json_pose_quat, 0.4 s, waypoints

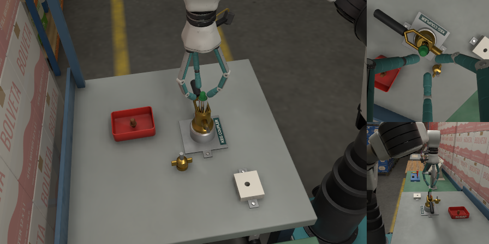R 450 -140 190, 0 0 -100, 0 100 0, 31, tips 0 -23 199, 18 10 199, -19 10 199. Camera 596 476 814, -10 -64 -76, -98 20 -3
{"arm": {"position": [0.450, -0.140, 0.190], "rotation": [0.001, 0.000, 1.000, 0.001], "gripper": 0.031, "thumb": [0.000, -0.023, 0.199], "index": [0.018, 0.010, 0.199], "middle": [-0.019, 0.010, 0.199]}}

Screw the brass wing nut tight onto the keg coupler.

{"arm": {"position": [0.519, -0.062, 0.074], "rotation": [0.000, 0.000, 1.000, 0.001], "gripper": 0.039, "thumb": [0.000, -0.025, 0.199], "index": [0.022, 0.013, 0.199], "middle": [-0.022, 0.012, 0.199]}}
